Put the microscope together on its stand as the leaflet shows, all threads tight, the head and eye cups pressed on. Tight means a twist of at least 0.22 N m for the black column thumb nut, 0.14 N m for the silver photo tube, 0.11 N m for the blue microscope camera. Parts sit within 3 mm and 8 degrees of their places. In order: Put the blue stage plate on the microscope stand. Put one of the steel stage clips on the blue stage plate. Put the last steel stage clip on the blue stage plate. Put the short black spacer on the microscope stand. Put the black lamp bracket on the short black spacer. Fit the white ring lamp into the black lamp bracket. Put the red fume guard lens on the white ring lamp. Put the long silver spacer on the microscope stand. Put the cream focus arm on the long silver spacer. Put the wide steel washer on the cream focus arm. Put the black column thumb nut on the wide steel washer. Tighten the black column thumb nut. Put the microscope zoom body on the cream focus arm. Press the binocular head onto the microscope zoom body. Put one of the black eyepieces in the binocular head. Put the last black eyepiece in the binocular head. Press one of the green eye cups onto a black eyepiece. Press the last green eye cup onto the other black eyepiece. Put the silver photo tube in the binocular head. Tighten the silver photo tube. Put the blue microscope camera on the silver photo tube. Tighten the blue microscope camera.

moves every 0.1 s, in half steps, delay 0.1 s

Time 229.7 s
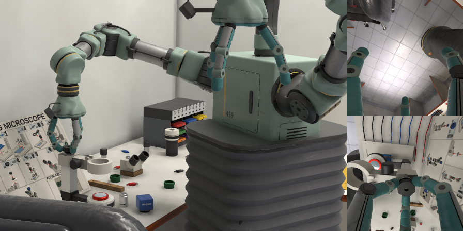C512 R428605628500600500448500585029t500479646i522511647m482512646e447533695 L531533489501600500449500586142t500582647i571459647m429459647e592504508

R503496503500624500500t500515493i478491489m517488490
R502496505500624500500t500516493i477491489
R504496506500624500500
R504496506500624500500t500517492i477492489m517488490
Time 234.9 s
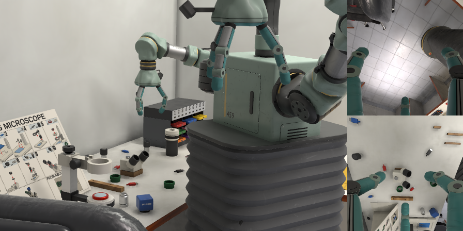C512 R477601751500600499555500417084t500450646i543525646m457525646e544559766 L531533489501600500449500586142t500582647i571459647m429459647e591504508

R552522619502484501500
R550526619502484501500
R551532621502484501500
R550538619500484500500e520504497
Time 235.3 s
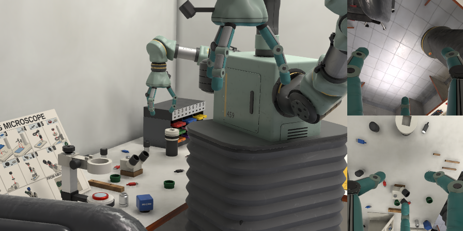C512 R486606773500600500563500422084t500450646i543525646m457525646e555557764 L531533489501600500449500586142t500582647i571459647m429459647e591504508

R547542615500486500500e510512497
R539544597502486501500e500516500
R532546577502488501500e496520500
R522546554502490501500
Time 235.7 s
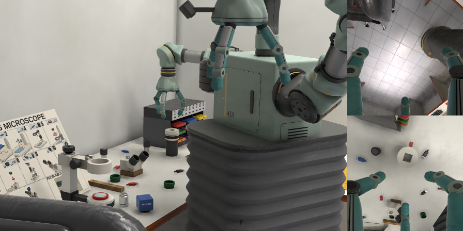C512 R494613794500600499570499428084t500450646i543525646m457525646e557558763 L531533489501600500449500586142t500582647i571459647m429459647e591504508

R516542536502492501500
R509530521
hold
R504500501
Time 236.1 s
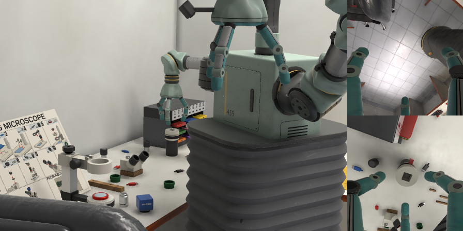C512 R497621802500600500574500433084t500450646i543525646m457525646e556562764 L531533489501600500449500586142t500582647i571459647m429459647e591504507

hold
hold
hold
hold
hold
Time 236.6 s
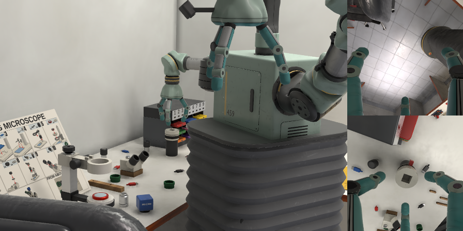C512 R498622802500600500574500433084t500450646i543525646m457525646e556562764 L531533489501600500449500586142t500582647i571459647m429459647e591504507

R503498499
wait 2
R505518498
R507540498500502500500
R507552498
R506550500t500504500i496498500m504498500
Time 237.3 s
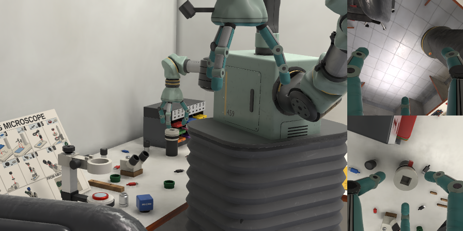C512 R498626802500600500573500432084t500450646i543525646m457525646e557564763 L531533489501600500449500586142t500582647i571459647m429459647e591504507

R504540500t500505500m504497500
R504532500t500505500i495498500m504497500
R503518499t500502500e498520499
Rt500509499i488493498m512493498
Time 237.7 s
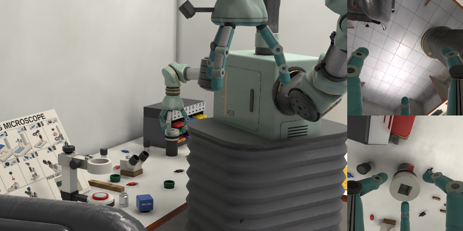C512 R499634802500600500573500432075t500455646i539523646m461523646e557569763 L531533489501600500449500586142t500582647i571459647m429459647e591504507

Rt500503500i496498500m504498500
R502496501500500500500t500510499i489493498m511494498
Rt500501501i499499501m501499501
Rt500507499i492495498m509495498
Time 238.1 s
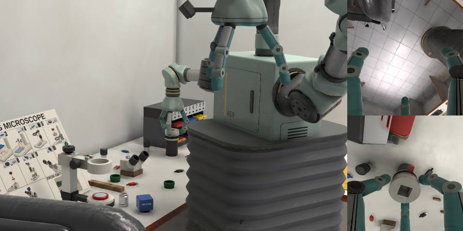C512 R499634802500600500573500432056t500462646i530518645m469518645e557570763 L531533489501600500449500586142t500582647i571459647m429459647e591504508

Rt500512497i484491495m516491495
Rt500521493i475485489m525485489
Rm525486489
R502498501
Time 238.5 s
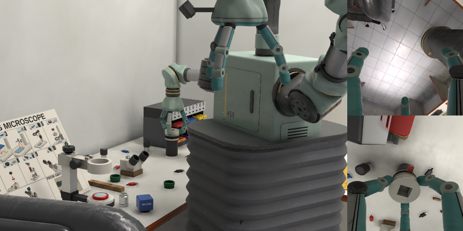C512 R499634801500600500573500432051t500466646i528516645m472516645e557570763 L531533489501600500449500586142t500582647i571459647m429459647e591504508

hold
Ri476487489
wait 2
R500494500
R501488498
R501478498
R501470496
R503474497
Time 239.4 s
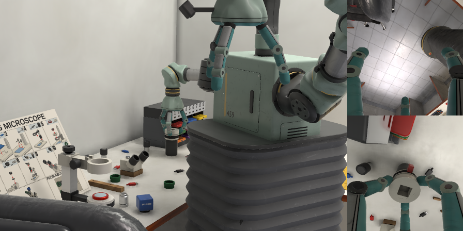C512 R498633801500600500573500432050t500466645i528516645m472516645e557570763 L530533489501600500449500586142t500582647i571459647m429459647e591504508

R503480497
hold
hold
hold
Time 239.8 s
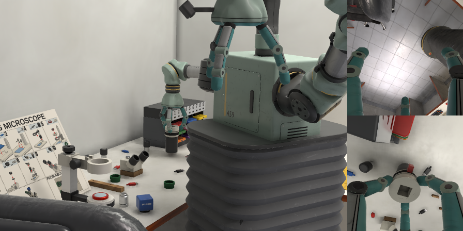C512 R498630801500600500573500432050t500466645i528516645m472516645e557568763 L531533489501600500449500586142t500582647i571459647m429459647e591504508

R494472487
R485450473
R470430450
R461426429e494468504
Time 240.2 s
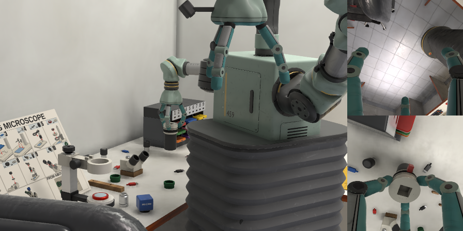C512 R497626799500600500573500432050t500466645i528516645m472516645e557565763 L530533489501600500449501586142t500582647i571459647m429459647e591504508

R451430412e485476505
R446434403e478484506
R443440398e471482508
R444448396
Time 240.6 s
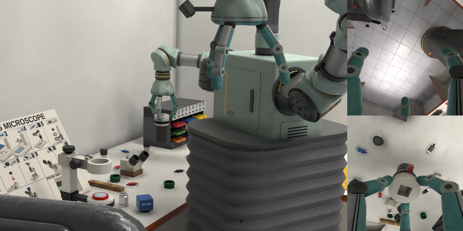C512 R487614783500600501573500432050t500466645i528516645m472516645e555561764 L530533489501600500449501586142t500582647i571459647m429459647e591504507

R443448394
R446448393
R448452391498496499500e435494511
R451454390497492501500e431496507
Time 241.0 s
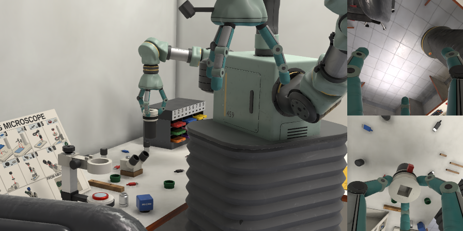C512 R477605764500600501573500432050t500466645i528516645m472516645e548557765 L530533489501600500449501586142t500582647i571459647m429459647e591504508

R454456387499480502500e429496506
R456456384499470504500
R461458381499462504500
R461458380499458504500
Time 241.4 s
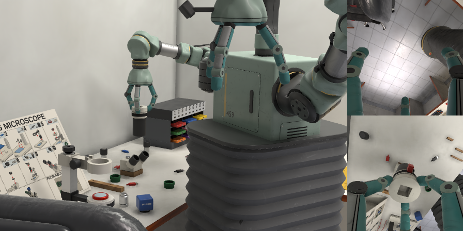C512 R468599744499600500581501442050t500466645i528516645m472516645e535556767 L530533489501600500449501586142t500582647i571459647m429459647e591504508

R463462380499458504500
R464464378499458504500e386496483
R467466377499458504500e380502477
R469464376500458504500
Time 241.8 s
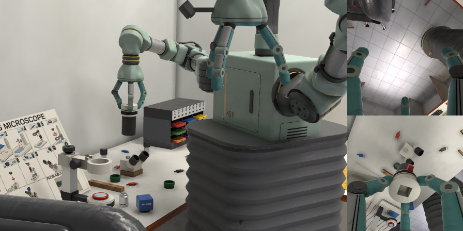C512 R461593722497600499594502465050t500466645i528516645m472516645e517554765 L530533489501600500449501586142t500582647i571459647m429459647e591504508

R473464378500458504500
R476464376500458504500
R480464376501458503500
R483466373501458503500
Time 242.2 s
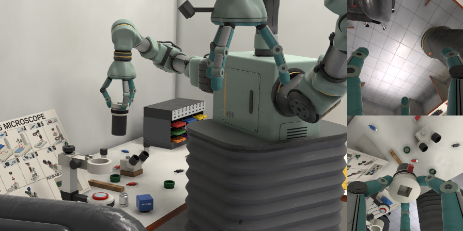C512 R456587699495600499599505491050t500466646i528516645m472516645e495554758 L530533489501600500449501586142t500582647i571459647m429459647e591504508

R488466373500458504500
R488466373500456504500e380492401
R490468373500456504500e389484390
R492472372501458503500e402472388
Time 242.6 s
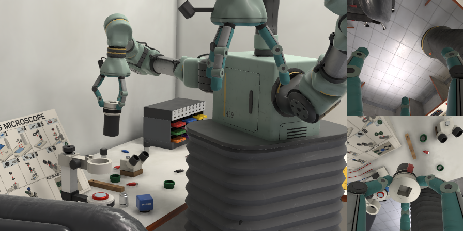C512 R453582677493600499598507518050t500466646i528516645m472516645e471554742 L530533489501600500449501586142t500582647i571459647m429459647e591504508

R497476372500458504500e413472382
R501476371502458505500e425464385
R503478372502458505500e436460378
R506480371502458505500
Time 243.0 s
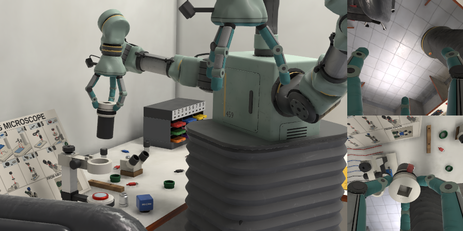C512 R452579653492600498590508543050t500466646i528516645m472516645e455549721 L530533489501600500449500586142t500582647i571459647m429459647e592504508

R507484374502458505500i475488489m523485489
R508488376502460505500
R509494390500464504500
R510498403501468503500
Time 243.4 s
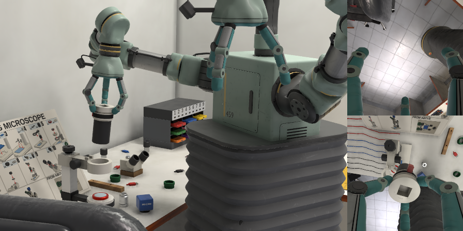C512 R452577630489599498576509565050t500465646i527517645m472516645e446542699 L531533489501600500449500586142t500582647i571459647m429459647e592504508

R511504423501474503500
R509506439501480503500
R506504464499488502500
Ri477487490m524486489
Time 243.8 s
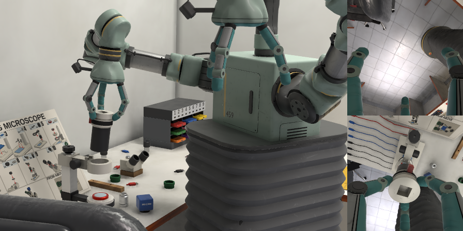C512 R454578616488599498565509576050t500465646i527517645m471516645e444541683 L531533489501600500449500586142t500582647i571459647m429459647e592504508

hold
R500494504
hold
R501496503
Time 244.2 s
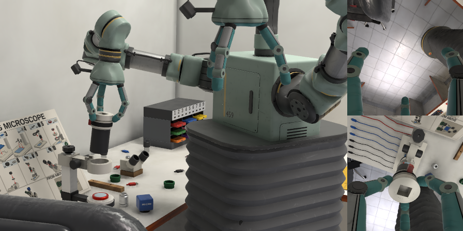C512 R454578615488599497564510577050t500465646i527517645m472516645e443541681 L531533489501600500449500586142t500582647i571459647m429459647e592504508

R500510504499498502500
R500526506
R499532508499498502500
R500526506
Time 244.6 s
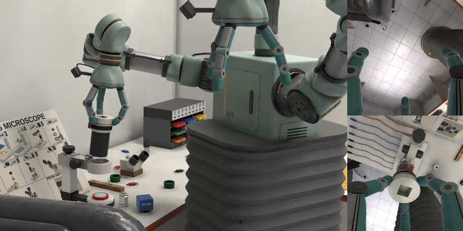C512 R454582615488599497563510577050t500465646i527517645m472516645e443543682 L531533489501600500449500586142t500582647i571459647m429459647e592504508

R503516503
R506508502
R507502503
R509498506
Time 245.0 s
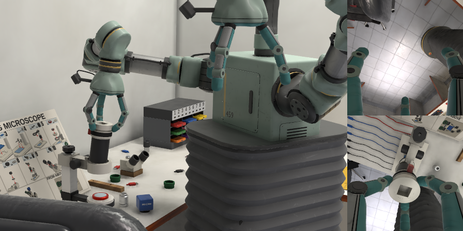C512 R454586616488599497563510577050t500465646i527517645m472516645e443546683 L531533489501600500449500586142t500582647i571459647m429459647e592504508

R507496505500500500500
R505496504501500496500
R497496501503500493500t500518494i477486489m524487489
R490498498503500486500
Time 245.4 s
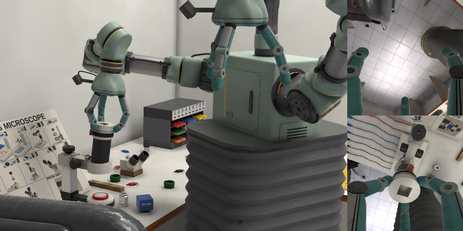C512 R455586616489599497563509577050t500465646i527516645m472516645e443546683 L531533489501600500449500586142t500582647i571459647m429459647e592504508

R484498496504500484500
R484500498504500484500
R489502500
R496504500
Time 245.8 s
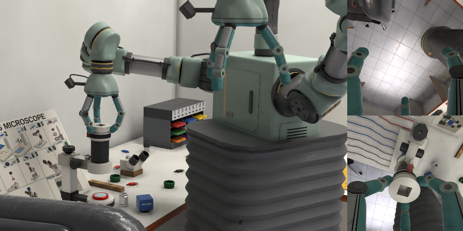C512 R452587615498600500563501577050t500465646i528516645m472516645e443547682 L531533489501600500449500586142t500582647i571459647m429459647e592504508

R500502500
hold
R501496503
hold
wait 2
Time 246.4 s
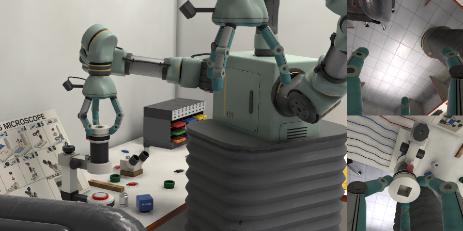C512 R451588615499600500563501577050t500465646i528516645m472516645e442548682 L531533489501600500449500586142t500582647i571459647m429459647e592504508

hold
R500494504
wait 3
R501514503
R501532503
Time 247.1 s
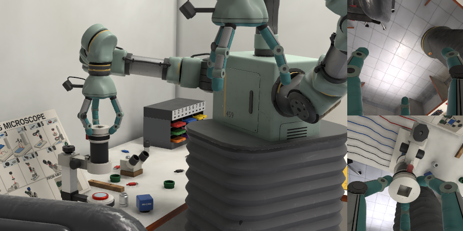C512 R451588615499600500563501577050t500465646i528516645m472516645e442548682 L531533489501600500449500586142t500582647i571459647m429459647e592504508

R501550503500502500500
R499550502
R501546503e497544501
R501536503e498536499
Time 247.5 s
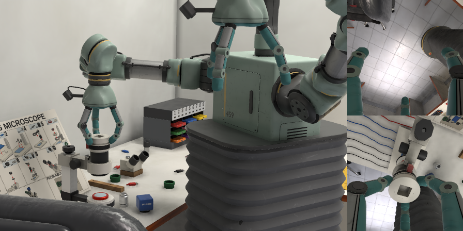C512 R451596615499600500564500577050t500465646i528516645m472516645e442553683 L531533489501600500449500586142t500582647i571459647m429459647e592504508

R501526503e500526500
R501516503
R501508503
hold
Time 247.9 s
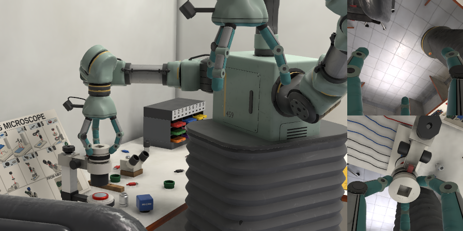C512 R451602615499600500564501577050t500465646i528516645m472516645e442559683 L531533489501600500449500586142t500582647i571459647m429459647e592504508

hold
hold
R500502504500502500500t500514496i482489493m518489493
Rt500505499i494496498m506496498
Rt500499500i501500500m499500500
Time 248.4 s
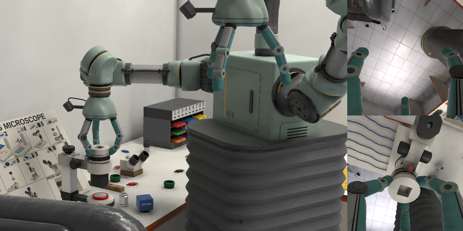C512 R451602615499600500564501577050t500465646i528516645m472516645e442559683 L531533489501600500449500586142t500582647i571459647m429459647e592504507

R501496503t500498500i502501500m498501500
R500476504t500497500i502502500m498502500
R499452508t500500499i500501500m501500500
R489440534t500495500i505503500m495503500
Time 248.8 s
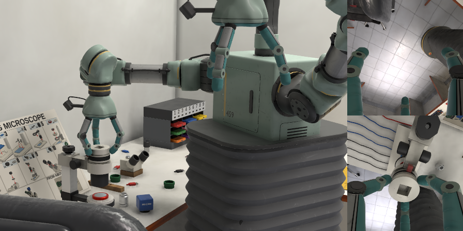C512 R451600615499600500565500576056t500462646i530517645m469518646e442558683 L531533489501600500449500586142t500582647i571459647m429459647e592504507

R475446563t500487501i513507501m486508501
R464464598t500488501i513507501m487508501
R459482615
R461500626t500497500m497502500
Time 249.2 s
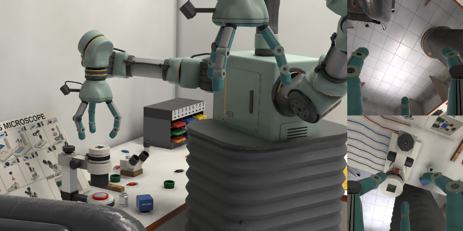C512 R446592627499600500565501576081t500451647i541524647m458525647e443552692 L531533488501600500449500586142t500582647i571459647m429459647e592504507

R467510627i502501500
R473516629
R480516628500502500500
R486520630502506501500
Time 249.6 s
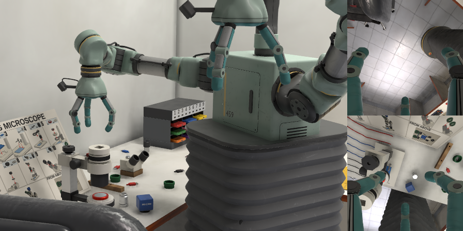C512 R440594649499600500565501576085t500449647i543525647m456525647e451552714 L531533489501600500449500586142t500582647i571459647m429459647e592504507

R492522630502510501500
R500524631500512500500
R507526630500512500500
R516528629500514500500
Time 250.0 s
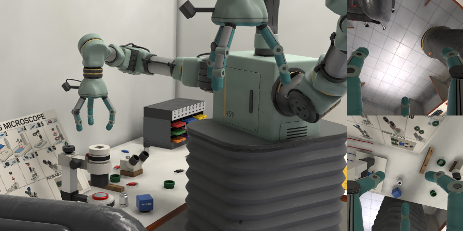C512 R439598673499600500569501572085t500449647i544525647m456525647e464554734 L531533489501600500449500586142t500582647i571459647m429459647e592504507

R524528625502514501500
R532532622500514500500
R537538620501512498500
R540542617501512498500
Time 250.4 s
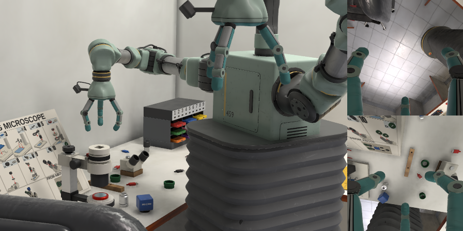C512 R442604695499600499575501566085t500449647i544525647m456525647e481556750 L531533489501600500449500586142t500582647i571459647m429459647e592504507

R543544616500512500500
R549546612502514501500e606506546
R552548609502514501500
R557552602500514500500
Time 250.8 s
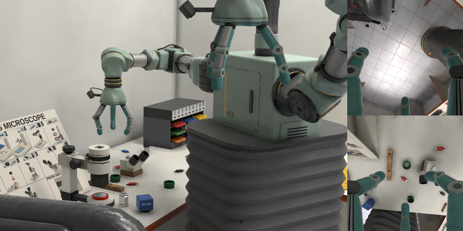C512 R450613716500600500580500560085t500449647i544525647m456525647e501556761 L531533489501600500449500586142t500582647i571459647m429459647e591504507

R558554594500512500500
R553558579500512500500
R543558560500510500500e557512509
R528552539500508500500e535516505 Le496502500
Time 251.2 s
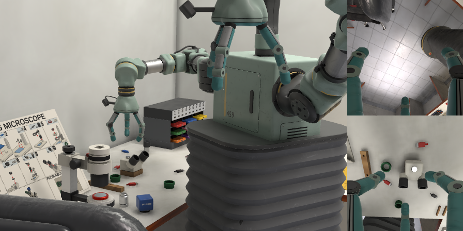C512 R459623732500600500584500554085t500449647i544525647m456525647e519557766 L531533489501600500449500586142t500582647i571459647m429459647e591504508

R517544522500506500500e517518500
R509526510
hold
R504500501502500501500
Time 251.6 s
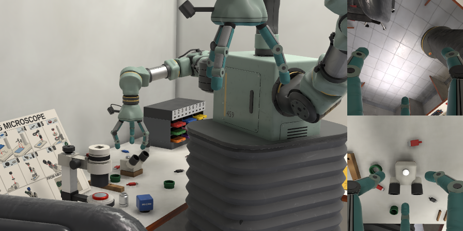C512 R462631736500600499586500551085t500449647i544525647m456525647e525559766 L530533489501600500449500586142t500582647i571459647m429459647e591504507

hold
hold
R498526499
R496554499
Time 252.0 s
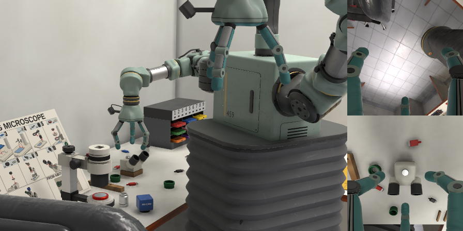C512 R462631736500600500586500551085t500449647i544525647m456525647e525559766 L531533489501600500449500586142t500582647i571459647m429459647e591504507

R497572501500502500500
R499566502t500504500i497498500m503498500e488526497
R502554501i495497500m505497500e490522498
R502538501t500513499i484491498m516491498
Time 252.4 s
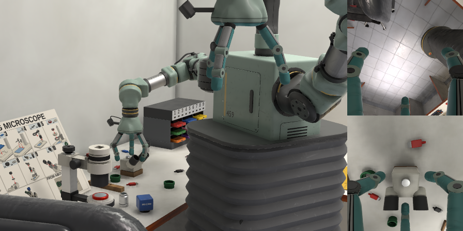C512 R461643737500600500587500550082t500451647i542524647m458525647e522562766 L530533489501600500449500586142t500582647i571459647m429459647e591504507

R504522500t500505500i496498500m504497500
Rt500507499i492496499m507495499
R503500499t500499501i503501501m497502501
hold
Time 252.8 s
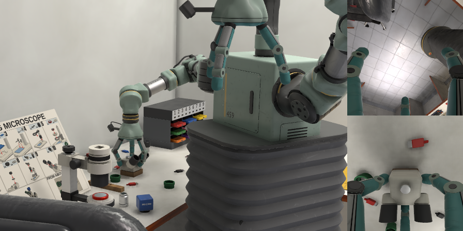C512 R462647737500600500587500550064t500459646i535521646m466519646e521564766 L531533489501600500449500586142t500582647i571459647m429459647e591504508

Ri503501501m496502501
Rt500504500i497498500m504498500
Rt500506500i496498500m504497500
Ri495497500m505497500
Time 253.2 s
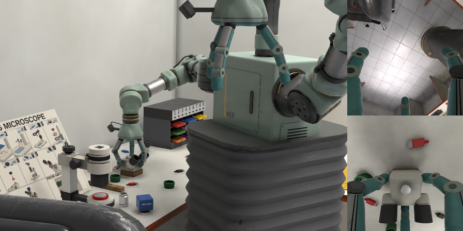C512 R462648736500600500587500550066t500460647i536521647m465520647e521564766 L531533489501600500449500586142t500582647i571459647m429459647e591504508

Rt500501500i500500499m505497500
Rt500513496i484491495m516491495
Rt500526490i469482486m530483486
R500498500t500536484i458475476m540477475
Rt500534485i460475477m538478477
hold
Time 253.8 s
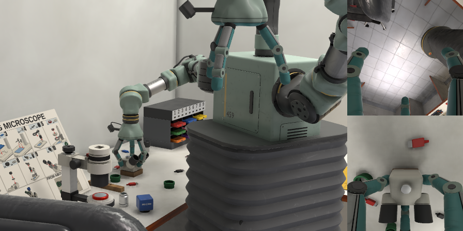C512 R462648736500600500587500550057t500464646i533521646m470518646e521564766 L531533489501600500449500586142t500582647i571459647m429459647e591504508

hold
Ri462474478
R504496500
R504494500
R504488500
R502480501
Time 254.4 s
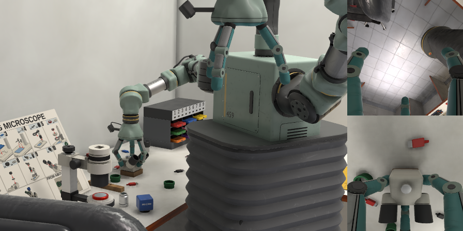C512 R462648736500600500587500550057t500464646i533520646m470517646e521564766 L531533489501600500449500586142t500582647i571459647m429459647e591504508

R502468501
R502462501
R503466499i462473478m537479478
R503480499
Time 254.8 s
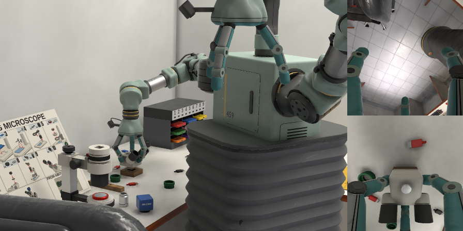C512 R462643737500600500587500550057t500464646i533520646m470517646e522563766 L530533489501600500449500586142t500582647i571459647m429459647e591504508

hold
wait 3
R503494499
R503494497
hold
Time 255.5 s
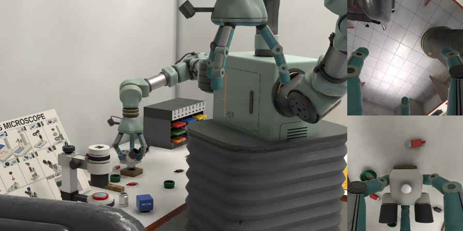C512 R462642737500600500587500550057t500464646i533520646m470518646e522562766 L530533489501600500449500586142t500582647i571459647m429459647e591504508

Ri462472477
hold
hold
R495476490
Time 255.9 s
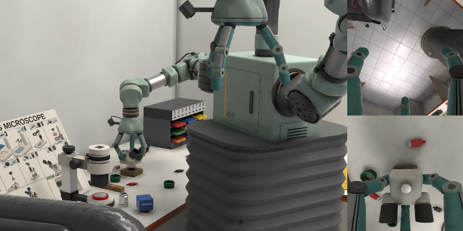C512 R462642736500600500587500550057t500464646i534519646m471518646e522562766 L530533489501600500449500586142t500582647i571459647m429459647e591504508

R486456475
R470438450e457494494
R457432429e433496489
R448430413e413500481
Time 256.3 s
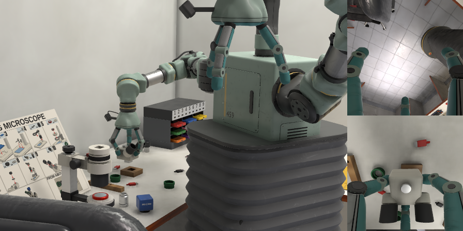C512 R458635731500600500587500550057t500464646i534519646m471518646e519561766 L531533489501600500449500586142t500582647i571459647m429459647e591504508

R447432406
R450432403
R453434400
R459434398499500502500
